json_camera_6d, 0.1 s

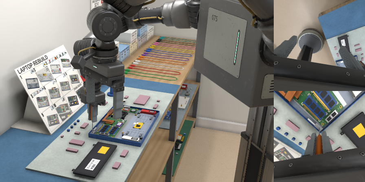R -177 108 1531, -3 93 37, 66 30 -69, 14. L -85 37 963, -4 93 37, -62 -31 72, 110. Base. Camera 766, 4 -93 -37
{"right": {"position": [-0.177, 0.108, 1.531], "rotation": [0.751, -0.223, 0.621, 0.659, 0.302, -0.689], "gripper": 0.014}, "left": {"position": [-0.085, 0.037, 0.963], "rotation": [-0.785, 0.198, -0.587, -0.618, -0.312, 0.721], "gripper": 0.110}, "base": [0.000, 0.000, 0.000]}

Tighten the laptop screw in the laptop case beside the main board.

{"right": {"position": [-0.178, 0.108, 1.531], "rotation": [0.288, -0.352, 0.891, 0.957, 0.141, -0.253], "gripper": 0.000}, "left": {"position": [-0.085, 0.037, 0.964], "rotation": [-0.785, 0.198, -0.587, -0.618, -0.312, 0.721], "gripper": 0.110}, "base": [0.000, 0.000, 0.000]}
